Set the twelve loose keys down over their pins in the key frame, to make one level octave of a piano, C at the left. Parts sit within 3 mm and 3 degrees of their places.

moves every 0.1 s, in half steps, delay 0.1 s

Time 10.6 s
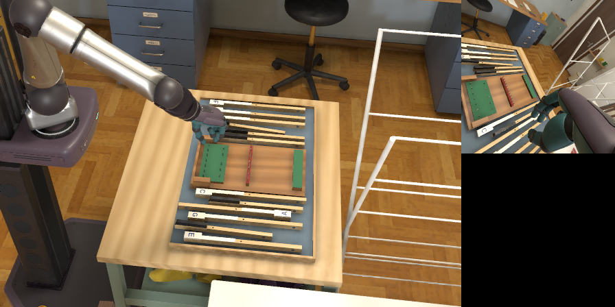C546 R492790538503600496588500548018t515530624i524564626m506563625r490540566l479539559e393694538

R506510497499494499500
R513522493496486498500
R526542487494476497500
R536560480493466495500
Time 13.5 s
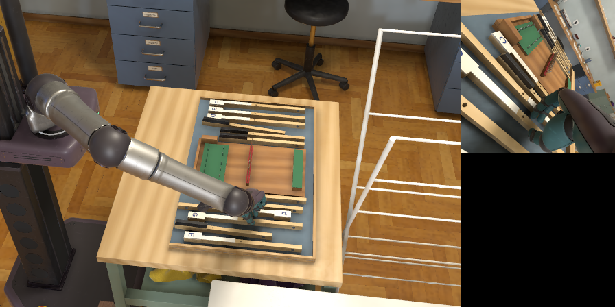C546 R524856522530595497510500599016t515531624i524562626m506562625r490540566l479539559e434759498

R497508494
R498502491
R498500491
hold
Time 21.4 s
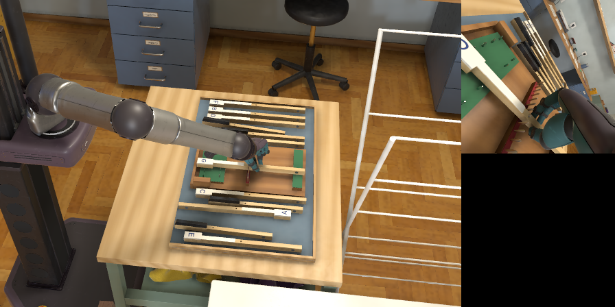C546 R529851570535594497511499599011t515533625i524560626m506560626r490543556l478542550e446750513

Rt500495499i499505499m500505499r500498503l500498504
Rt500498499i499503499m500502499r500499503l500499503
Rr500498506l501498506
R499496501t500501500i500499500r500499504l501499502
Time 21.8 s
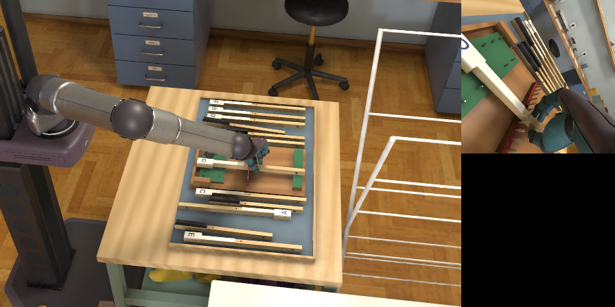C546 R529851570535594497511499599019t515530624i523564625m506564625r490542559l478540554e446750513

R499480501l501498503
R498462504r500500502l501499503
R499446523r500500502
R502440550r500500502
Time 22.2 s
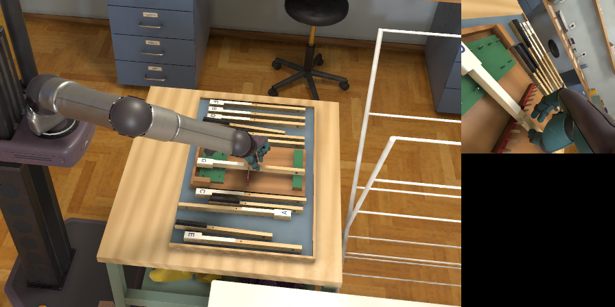C546 R529846571535594497511499599017t515530624i524563625m506563625r490541563l479539558e445747514

R506456587r500500502l500500501
R512478617499500501500
R513496635e550486596
R514500642r500499501e549490604
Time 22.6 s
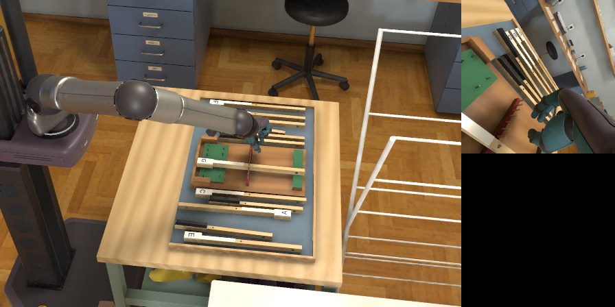C546 R531841589534594497511499599017t515530624i524563625m506563625r490541565l479538559e450742526

R512500641499500501500
R512500641
R512500641
R511500642
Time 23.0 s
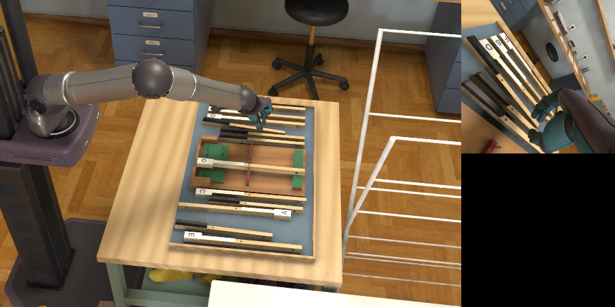C546 R533841614533594496511500599017t515530624i524563625m506563625r490540566l479538559e458741545

R512500641500500500500
R511502639
R511514631500500503500
R509528616
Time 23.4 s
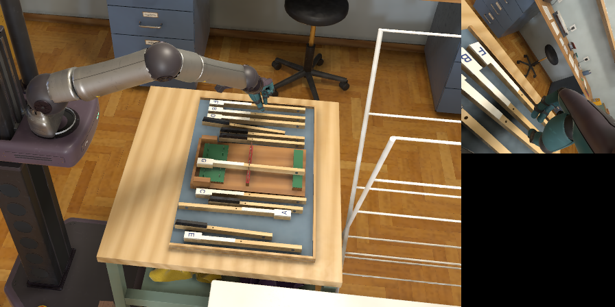C546 R536843638533594496511500599017t515530624i524563625m506563625r490540566l479538559e462744565

R508538582500500500500
R502542550
R499528520
hold
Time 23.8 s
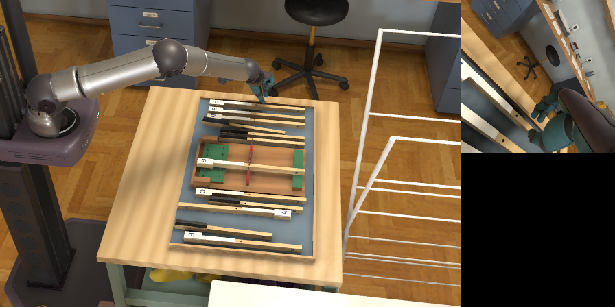C546 R537849649532595496511501599017t515530624i524563625m506563625r490540566l479538559e463752575

R499502501
hold
hold
R500504500
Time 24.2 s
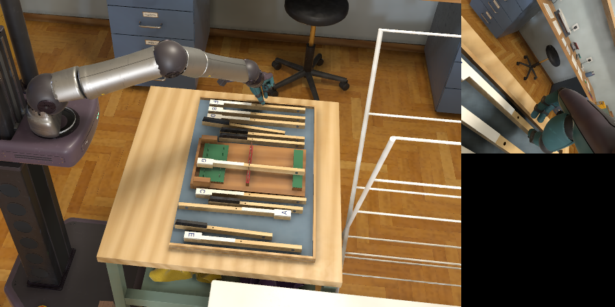C546 R537850650532595496511500599017t515530624i524563625m506563625r490540566l479538559e464752575

R503512500501498499500t500504499i500498499m500498499r500500499l500501500
R503524500t500499500i500501500m499500500r500501500
R501530499t500505499i500498499m500498499r500500499
R499528499t501509498i499496499m500496499r500500497l500500498
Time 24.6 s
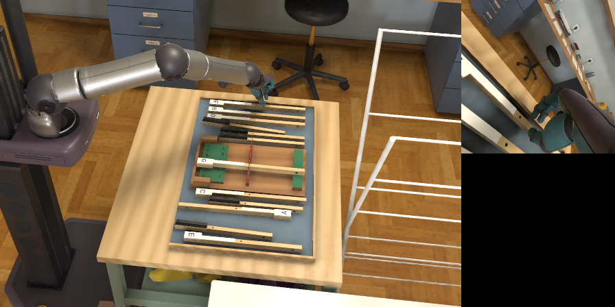C546 R538853650533594497510500600015t515532624i524562625m506562625r490540566l479539559e464756575

R497526497t501516495i499492498m500493497r500500497l501500497
R499516496t501512496r500500497
R498508491t499491503i501504502m500504502r500500502l500500502
R496508490t500487504i501505502r500500502l500500502
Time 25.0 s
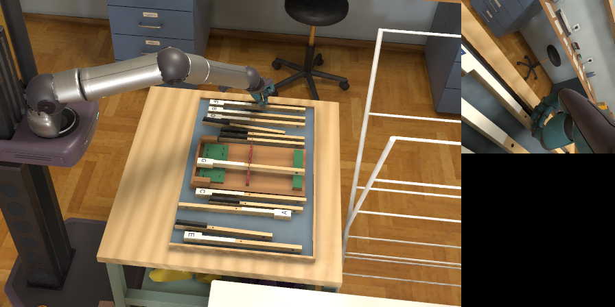C546 R538856650533594497510500599001t515542621i523559624m506557623r490540563l479539557e465758575

R496508487t500485504i501505502
Rt501486503i500502500r500500502l500500501
Rt500498500i500499499
R497494500t500503500
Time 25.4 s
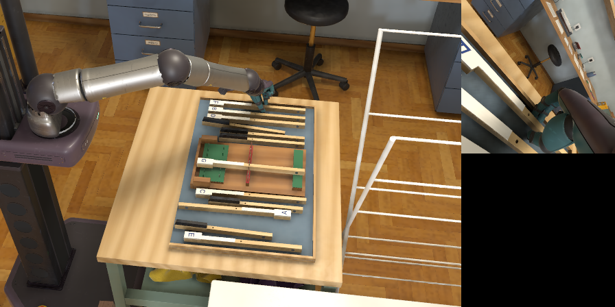C546 R537858648533594497510500600021t515527625i524563626m506563626r490540566l478539559e465758574

R497496503t500504499i500499500
hold
R499500501
R499502499
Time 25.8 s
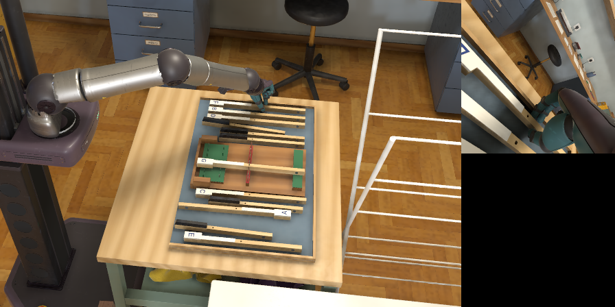C546 R537857649533594497510500600016t515531624i524562626m506563625r490540566l478539559e465758575

R499504499
hold
R499500499
hold
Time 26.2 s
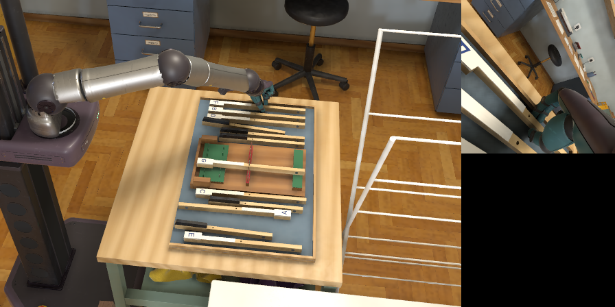C546 R537858649533594497510500600016t515531624i524562626m506563625r490540566l478539559e465759575

hold
Rt500504500i500494500m500495500
hold
Ri500494500m500494500
Rt500499500i500499499m500494499
Rt500503499i499496499m500498499
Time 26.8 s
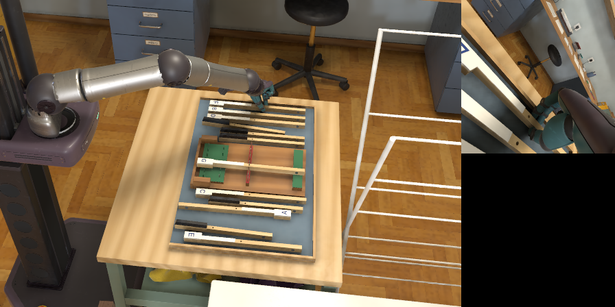C546 R537858649533594497510500600010t515533625i524558626m506558626r490540566l478539559e465759575

Rt501511497i499494498m500496498r500501498l501500499
Rt502519494i498491497m499494496r500500497l501500497
Rt502520493i498491496m499493496
R497490500i498490496m499492496r500500497
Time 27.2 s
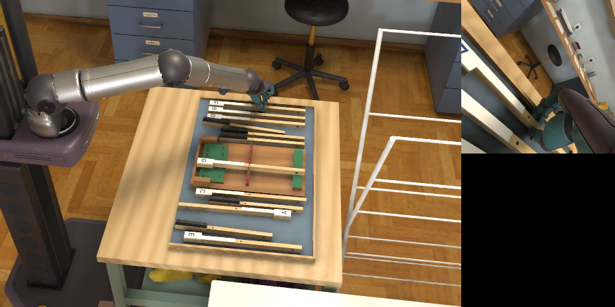C546 R537858649533594497510500600007t515534624i524557626m506557625r490540564l479539557e465759575

R497478500r500500497l501500498
R499458499l501501498
R497438497r500500497l500500498
R498422491l500500498
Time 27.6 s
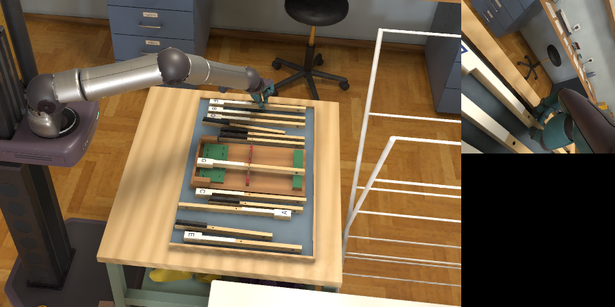C546 R537854649533594497510500600007t515535624i524557625m506557625r490540561l479540555e464755574

R495414483
R493428454r500501497l500501498
R488456419
R485482386
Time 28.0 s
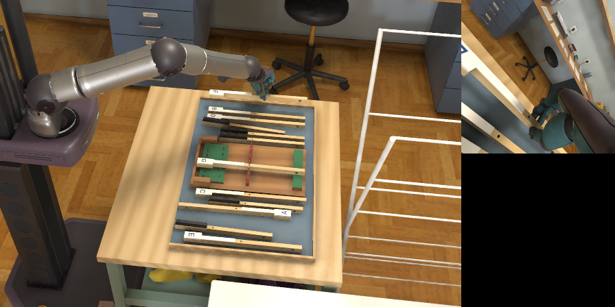C546 R537841645533594497510500600007t515535624i524557625m506557625r490540558l479540553e462745568

R483494372
R483500366501500499500r499501499l500501499
R483500366e477486399
R483502366e475492401
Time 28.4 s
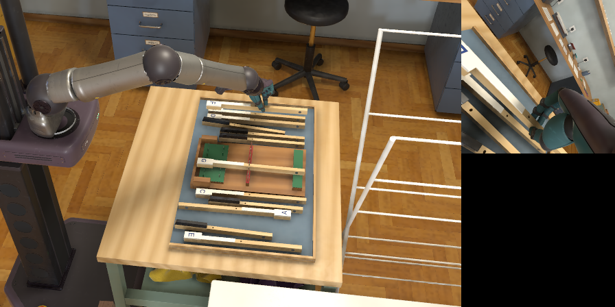C546 R535840623534594497510499599007t515535624i524557625m506557625r490541557l478541552e459741549

R482500368r500502499e470494405
R482502368499500499500e467500405
R483502366
R483502372
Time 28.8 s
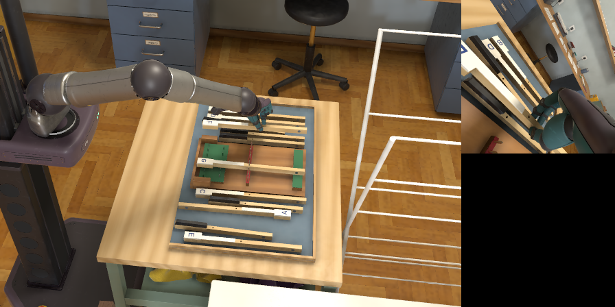C546 R532841600534594497510499599007t515535624i524557625m506557625r490543556l478541551e453741532

R484502382
R486502405
R492504432
R495504459
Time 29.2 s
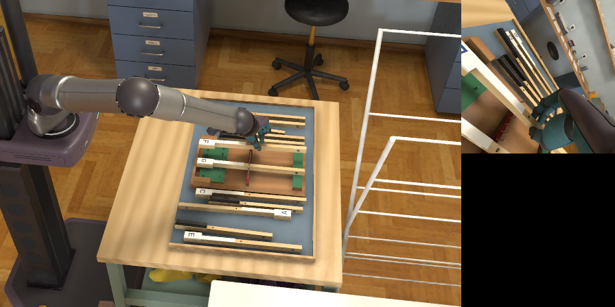C546 R530842580535594497510500600007t515535624i524557625m506557625r490543556l478541551e447742521

R497504481
hold
hold
hold
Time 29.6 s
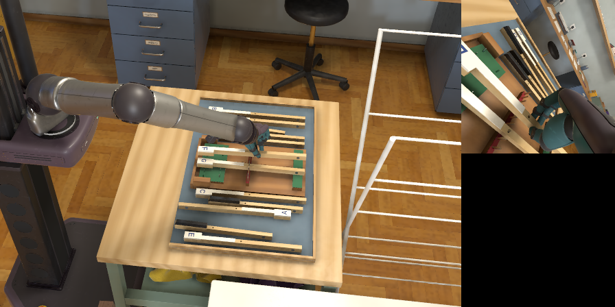C546 R529842577534594497510500599007t515535624i524557625m506557625r490543556l478541551e447743519

R497502500501500499500
R497506500503502497500
R497510500
R497510500
R497510500
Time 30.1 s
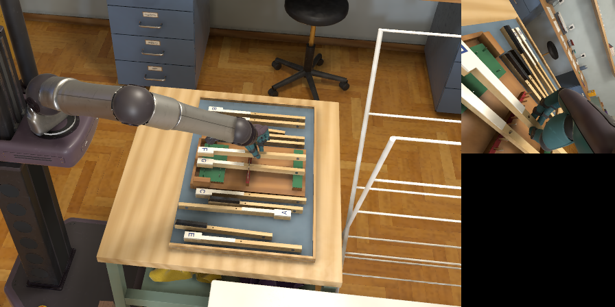C546 R529844577535594498511498599007t515535624i524557625m506557625r490543556l478541551e447744518

R497510500
R497510500500500497500
R499508499
hold
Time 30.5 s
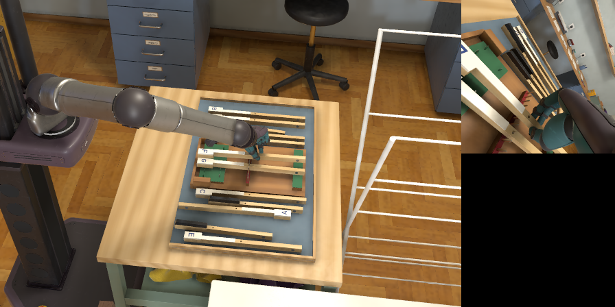C546 R529846577536593498511498599007t515535624i524557625m506557625r490543556l478541551e447746517

hold
R497500500
hold
hold
